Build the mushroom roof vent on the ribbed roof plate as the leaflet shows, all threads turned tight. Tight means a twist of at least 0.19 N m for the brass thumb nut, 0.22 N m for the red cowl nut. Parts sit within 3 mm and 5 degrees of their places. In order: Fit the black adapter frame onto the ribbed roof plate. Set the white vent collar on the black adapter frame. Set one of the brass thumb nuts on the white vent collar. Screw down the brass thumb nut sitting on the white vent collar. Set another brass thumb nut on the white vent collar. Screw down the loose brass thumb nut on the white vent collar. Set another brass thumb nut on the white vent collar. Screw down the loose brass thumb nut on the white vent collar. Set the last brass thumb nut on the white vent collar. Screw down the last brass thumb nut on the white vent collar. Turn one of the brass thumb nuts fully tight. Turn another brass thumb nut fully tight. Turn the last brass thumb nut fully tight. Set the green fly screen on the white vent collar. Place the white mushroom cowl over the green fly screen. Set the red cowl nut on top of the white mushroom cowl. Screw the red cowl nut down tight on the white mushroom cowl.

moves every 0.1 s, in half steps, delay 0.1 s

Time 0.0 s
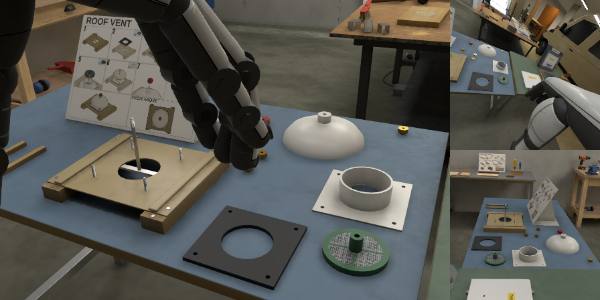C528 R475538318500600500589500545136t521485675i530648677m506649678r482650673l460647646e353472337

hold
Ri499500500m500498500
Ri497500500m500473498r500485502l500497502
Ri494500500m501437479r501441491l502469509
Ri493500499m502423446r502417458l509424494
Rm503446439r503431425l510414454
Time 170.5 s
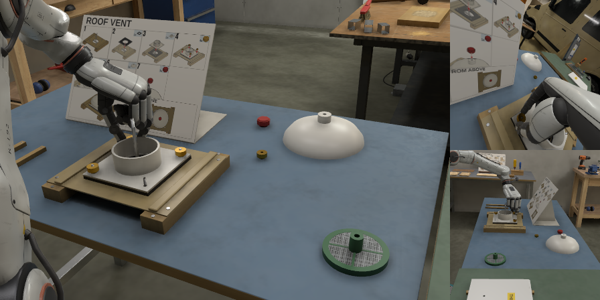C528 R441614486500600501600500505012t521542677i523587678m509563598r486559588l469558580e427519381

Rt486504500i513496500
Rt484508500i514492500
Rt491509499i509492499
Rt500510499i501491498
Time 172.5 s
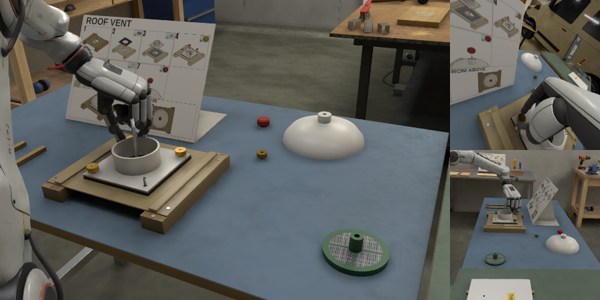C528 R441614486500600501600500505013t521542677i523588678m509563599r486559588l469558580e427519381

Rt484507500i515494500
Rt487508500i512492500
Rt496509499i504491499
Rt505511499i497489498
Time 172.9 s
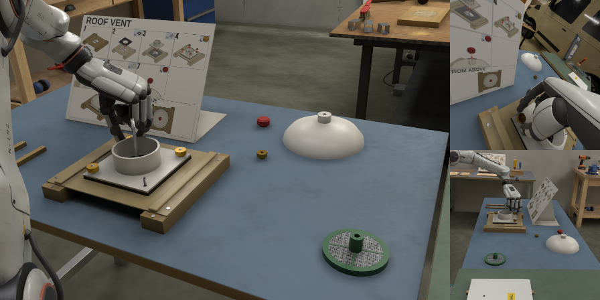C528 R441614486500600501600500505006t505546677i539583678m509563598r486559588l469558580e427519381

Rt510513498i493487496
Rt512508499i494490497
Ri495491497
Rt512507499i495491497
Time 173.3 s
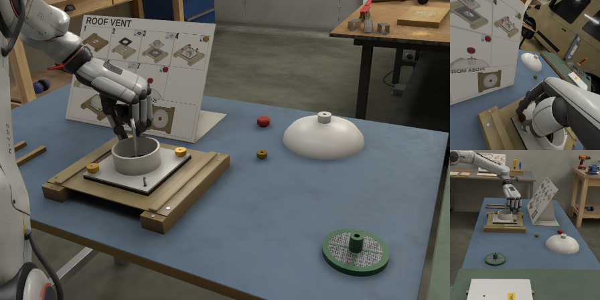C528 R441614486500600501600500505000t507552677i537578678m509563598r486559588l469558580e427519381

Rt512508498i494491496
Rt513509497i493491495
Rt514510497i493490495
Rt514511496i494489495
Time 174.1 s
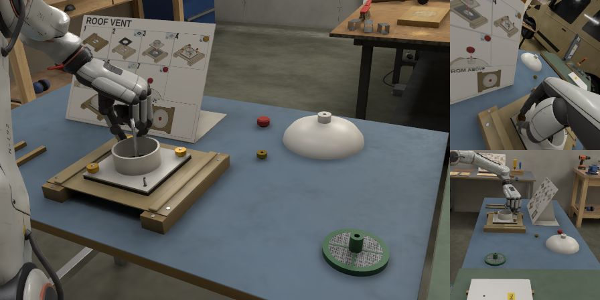C528 R441614486500600501600500505008t521545677i524584678m509563598r486559588l469558580e427519381

Rt500495500i500504500
R501498498500500500500t497497499i503503499
Rt490500500i509500500
Rt485505500i514496500
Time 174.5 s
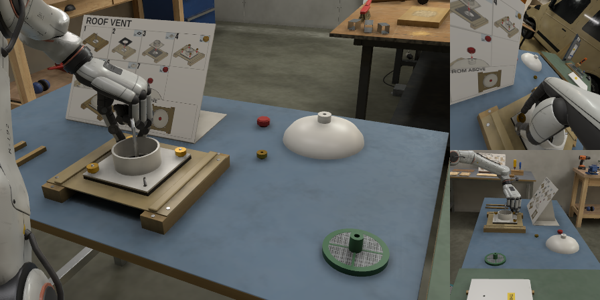C528 R441614486500600501600500505014t521541677i523588678m509563599r486559588l469558580e427519381

Rt485508500i514492500
Rt492509499i508492499
Rt502511499i500490498
Rt509513499i494488497
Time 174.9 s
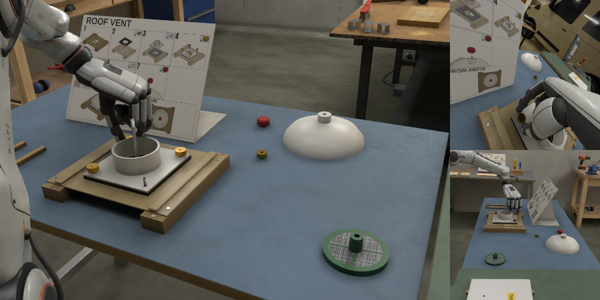C528 R441614486500600501600500505003t504548677i540581678m509563598r486559588l469558580e427519381

Rt510512499i493487497
Rt511507500i495491498
Rt512507499i495492497
Rt512507498i494492496
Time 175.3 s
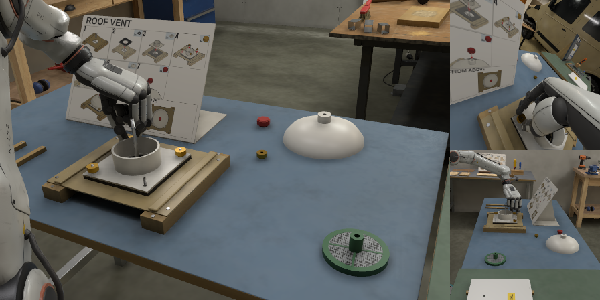C528 R441614486500600501600500505000t507552677i536577679m509563598r486559588l469558580e427519381

Rt513508497i494491495
Rt513509497i494491495
Rt513511496i494490495
Rt513512496i494489495
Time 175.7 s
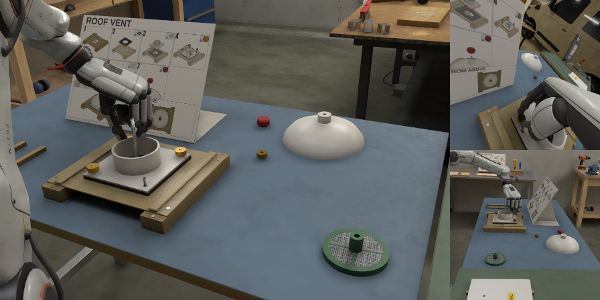C528 R441614486500600501600500505004t513547677i530582678m509563598r486559588l469558580e427519381

Ri496488496
Rt510514496i498487496
Rt503498500i498502500
Rt502496500i499505500
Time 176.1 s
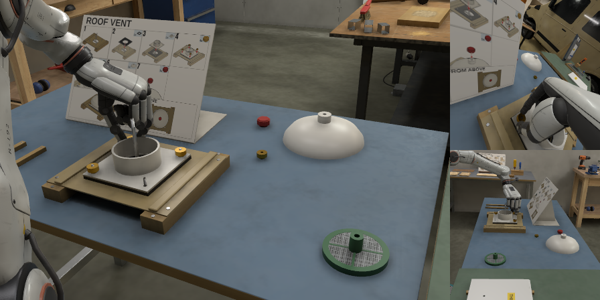C528 R441614486500600501600500505008t521545677i523584678m509563598r486559588l469558580e427519381

Rt499496500i501504500
Rt493498500i506502500
Rt487503500i513497500
Rt484507500i515493500
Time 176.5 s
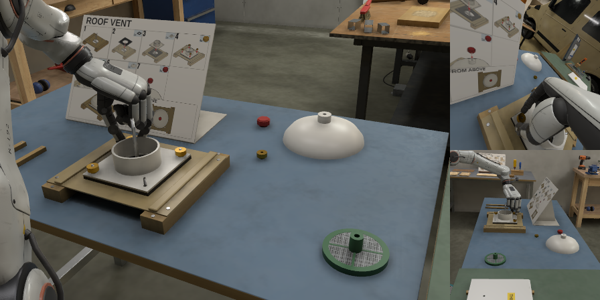C528 R441614486500600501600500505014t517541677i527588678m509563598r486559588l469558580e427519381

Rt489509500i511492500
Rt498510499i503491499
Rt507512498i496488497
Rt511513498i493487496
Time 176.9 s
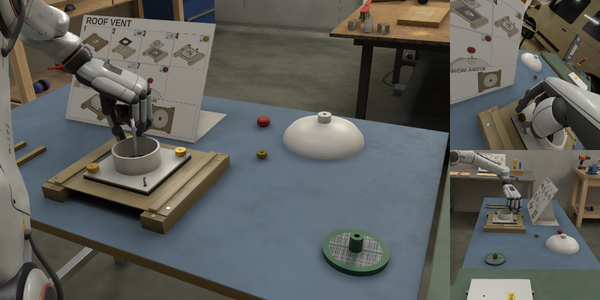C528 R441614486500600501600500505001t504550677i540580678m509563598r486559588l469558580e427519381

Rt512508500i494491497
Ri494491497
Rt512507498i494491496
Rt513508498i494491496
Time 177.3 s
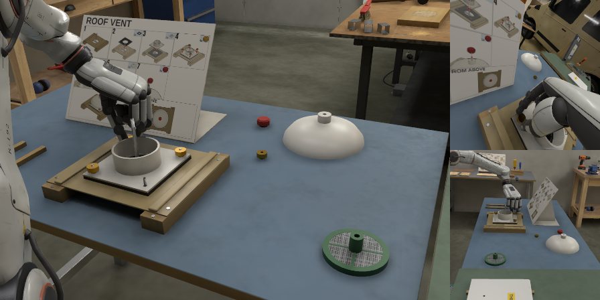C528 R441614486500600501600500505000t507551677i536578678m509563598r486559588l469558580e427519381

Rt514509497i494491495
Rt514510496i493490495
Rt514512496i494489495
Rt513513496i495487496
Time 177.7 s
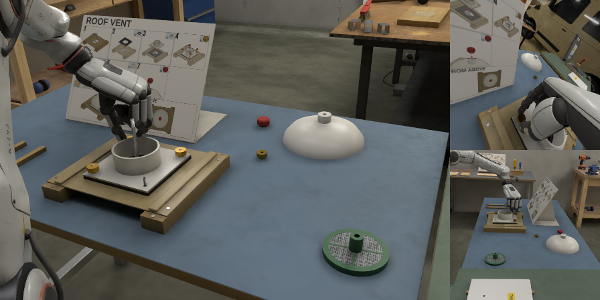C528 R441614486500600501600500505006t513546677i530583678m509563598r486559588l469558580e427519381

Ri497487496
Rt502499500i497501500
Rt500496500i499504500
Rt499495500i501504500
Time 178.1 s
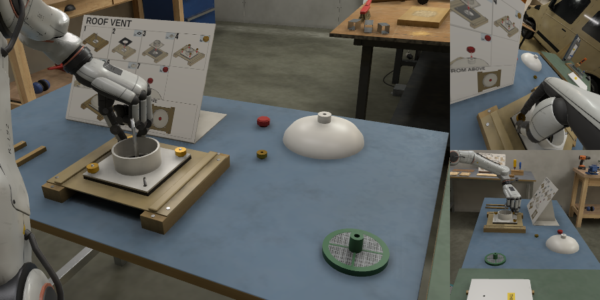C528 R441614486500600501600500505008t522545677i522585679m509563598r486559588l469558580e427519381

R501498498t496497499i505503499
Rt489501500i510499500
Rt484506500i514495500
Rt486509500i513492500
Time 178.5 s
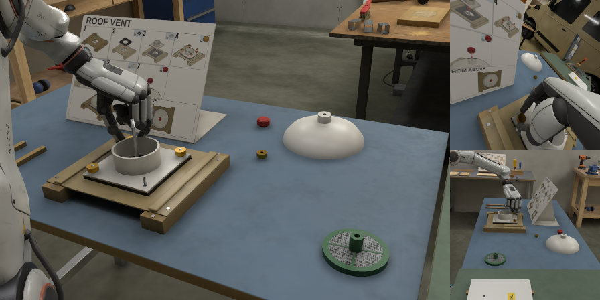C528 R441614486500600501600500505014t517541677i528588678m509563599r486559588l469558580e427519381

Rt494509499i506492499
Rt503511499i498490498
Rt510513499i494487497
Rt512508500i494490498
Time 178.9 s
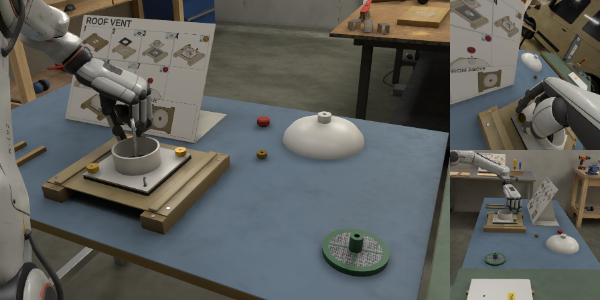C528 R441614486500600501600500505000t505551676i539578678m509563599r486559588l469558580e427519381

Ri495491497
Rt512507498i495492496
Rt512508498i495491496
Rt513508497i494491495
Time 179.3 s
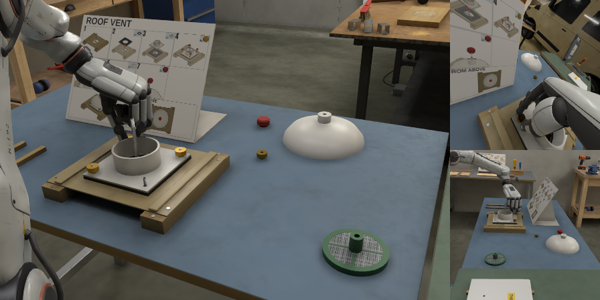C528 R441614486500600501600500505000t508551677i536579678m509563599r486559588l469558580e427519381

Rt513509497i493491496
Rt513511496i493490495
Rt512512496i494489495
Rt511514496i496488496
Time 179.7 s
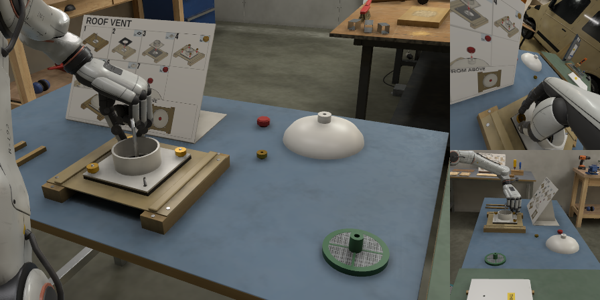C528 R441614486500600501600500505006t515546677i528583678m509563599r486559588l469558580e427519381

Rt505500500i497500500
Rt503498500i499502500
Rt502496500i500504500
Rt499497499i502503499
